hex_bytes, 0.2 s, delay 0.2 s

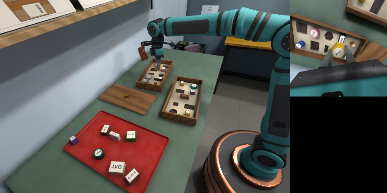R 47 461 814, 0 100 -1, 15 -1 -99, 35. Base. Camera 584, -5 66 75, 100 7 0

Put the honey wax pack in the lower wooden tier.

8427A088B800800800FFF800800800
